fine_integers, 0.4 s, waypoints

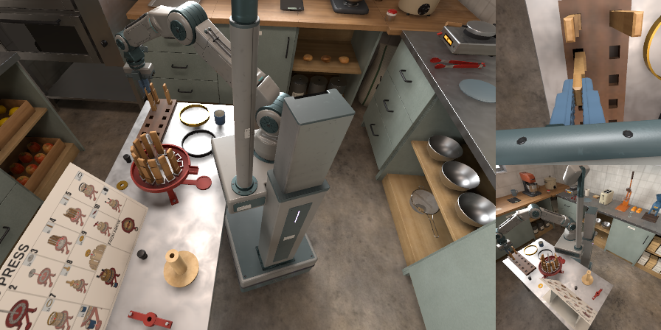R 529 440 145, 0 0 -100, -35 -94 0, 8. Base. Camera -516 276 840, 58 -18 -80, -28 -96 1
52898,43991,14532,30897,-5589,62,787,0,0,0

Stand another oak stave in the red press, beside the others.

37988,40685,19069,31125,-4067,-70,0,0,4,3
